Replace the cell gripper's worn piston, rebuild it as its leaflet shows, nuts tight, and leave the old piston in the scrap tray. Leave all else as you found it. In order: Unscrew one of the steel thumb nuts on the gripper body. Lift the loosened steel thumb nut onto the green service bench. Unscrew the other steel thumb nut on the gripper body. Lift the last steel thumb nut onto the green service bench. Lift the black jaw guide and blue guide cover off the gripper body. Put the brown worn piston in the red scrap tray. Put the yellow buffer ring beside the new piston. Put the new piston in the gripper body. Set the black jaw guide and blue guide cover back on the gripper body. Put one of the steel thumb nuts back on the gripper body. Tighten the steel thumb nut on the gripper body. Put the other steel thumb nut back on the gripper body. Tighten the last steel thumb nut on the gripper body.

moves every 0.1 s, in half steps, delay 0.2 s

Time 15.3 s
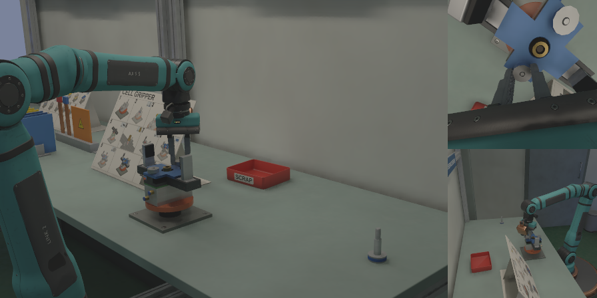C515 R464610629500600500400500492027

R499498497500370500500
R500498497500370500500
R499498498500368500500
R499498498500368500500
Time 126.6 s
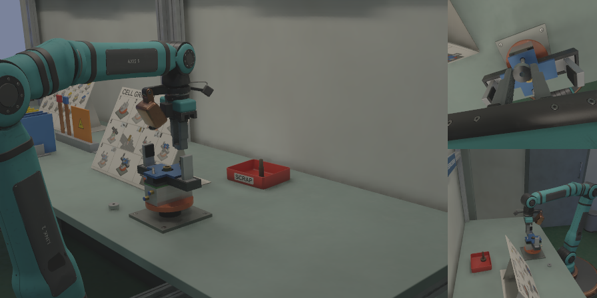C515 R464600629500600500562500421027

hold
hold
hold
hold
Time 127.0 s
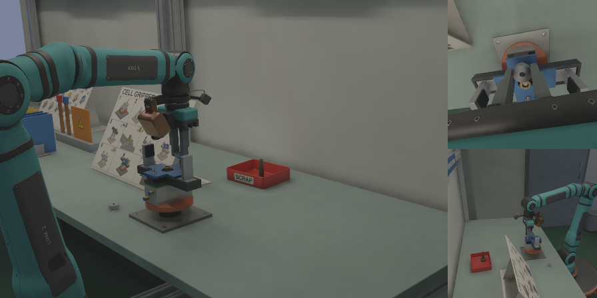C515 R464605629500600499569500428027

R499500499
hold
R499504499
R499506499
R499510499
R499510499
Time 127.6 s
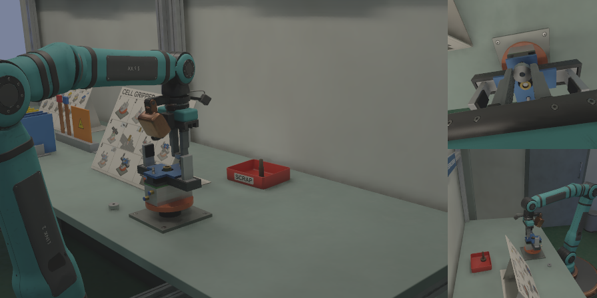C515 R464606629500600499569500428027

R499510499
R499510499
R499510499
R499510499
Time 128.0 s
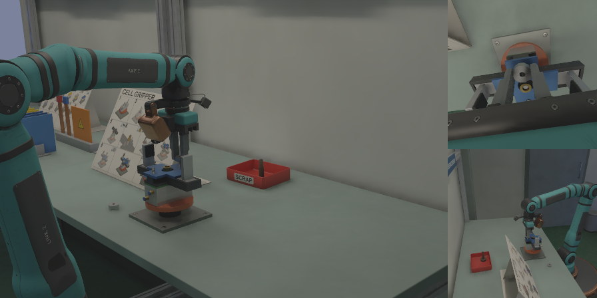C515 R464608629500600499569500428027

R499508499
R499508499
hold
R499498499
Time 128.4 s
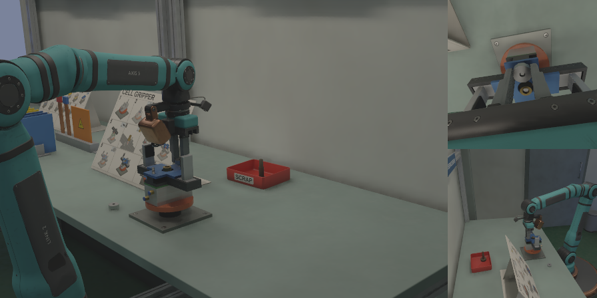C515 R464610629500600500569500428027

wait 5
R499498499501546499500
R499498499501592499500
R498498499500626500500
R498498499500634500500
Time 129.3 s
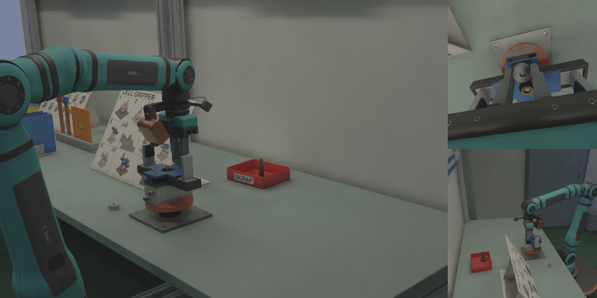C515 R464610629500600500558500419027

R501498498500636500500
R500498498500636500500
R500498498500634500500
R499498498500634500500
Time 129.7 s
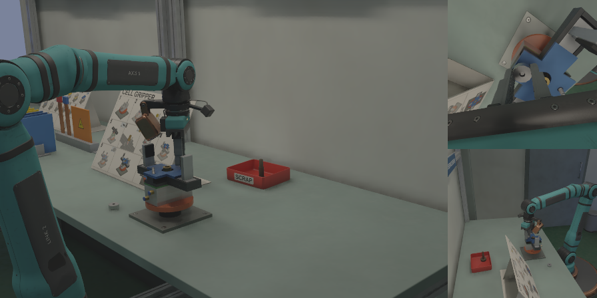C515 R464610629500600500481500402027

R499498498500636500500
R499498498502636499500
R500498497501636498500
R499498497500636500500
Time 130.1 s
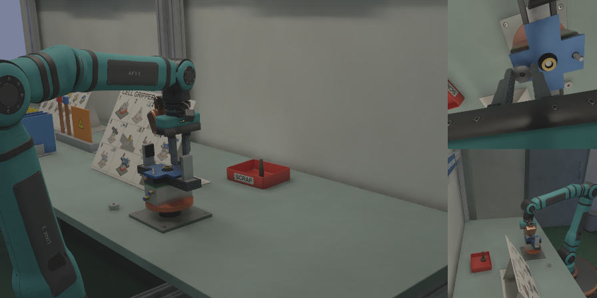C515 R464610629500600500415500448027

R499498498500636500500
R500498498500636500500
R500498498500636500500
R499498498500636500500
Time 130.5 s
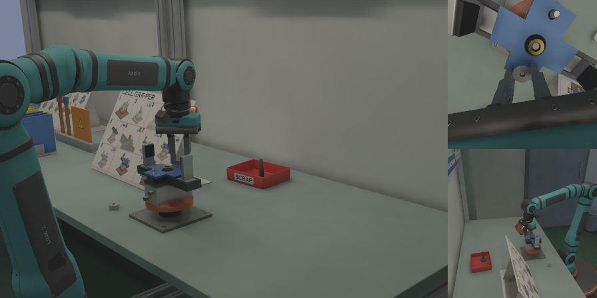C515 R464610629500600500404500528027

R499498498500636500500
R499498499500636500500
R498498499500636500500
R499498497500634500500
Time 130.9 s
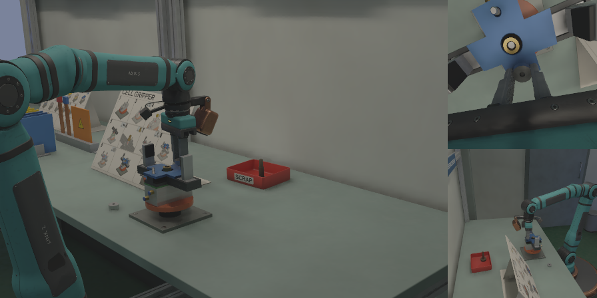C515 R464610629500600500447500585027

R498498498500634500500
R498498498500636500500
R499498498498636501500
R499498498498636501500
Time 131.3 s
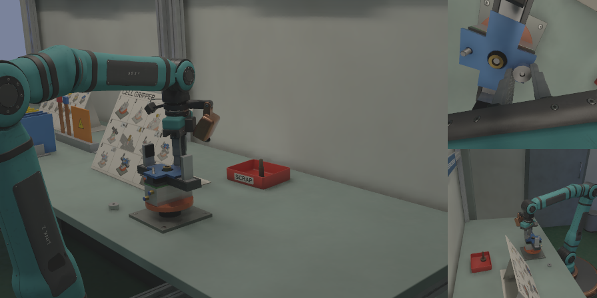C515 R464610629500600500537500593027

R499498498500636500500
R498498499500636500500
R498498499500636500500
R498498499500628500500
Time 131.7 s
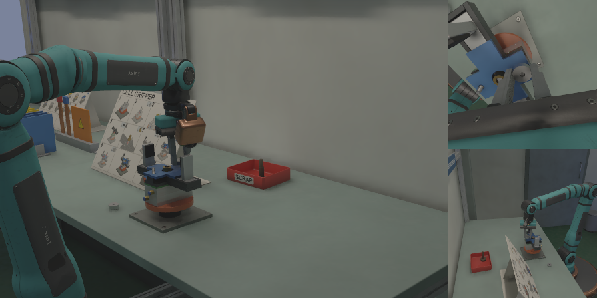C515 R464610629500600500594500535027

R500498500500590500500
hold
hold
R499498498
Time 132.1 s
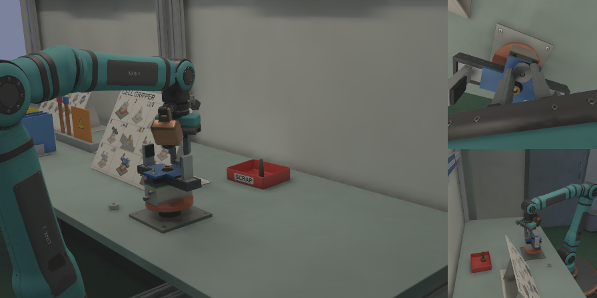C515 R464610629500600500595500468027

hold
R499498498500502500510
R499498498500502500507
R499498498500494500500
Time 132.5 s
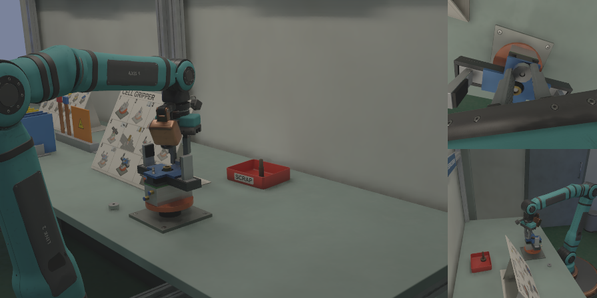C515 R464610629500600500594500465029

R497498499500454500500
R497498499500412500500
R498498499500382500500
R500498498502372500500
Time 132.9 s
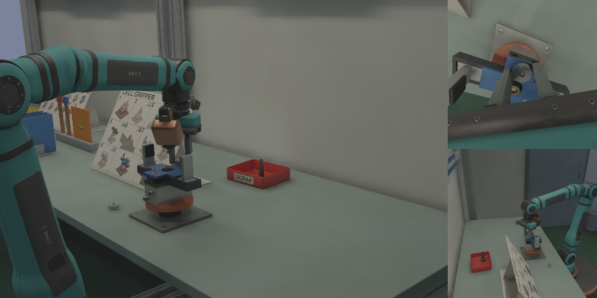C515 R464610629500600500596500472034

R500498498502370500500
R500498500500370500500
R498498499500368500500
R498498499500368500500
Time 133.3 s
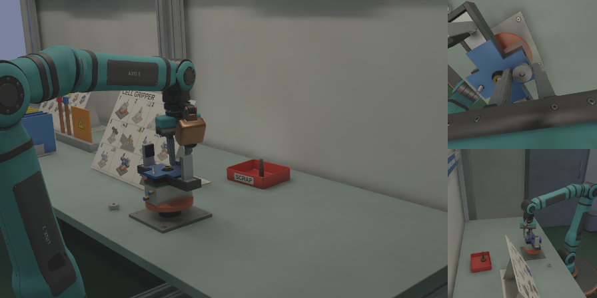C515 R464610629500600500585500553034

R499498498500370500500
R499498498500370500500
R499498498502370499500
R498496498502370500500
